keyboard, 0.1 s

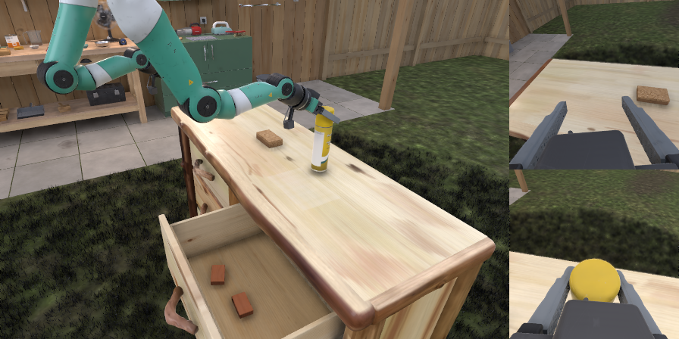R 238 386 992, 70 54 46, 55 0 -84, 56. L -228 338 1233, 62 48 62, 70 0 -71, 80. Base. Camera 1495, 0 51 86, 100 0 0

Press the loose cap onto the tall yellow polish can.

R> x12
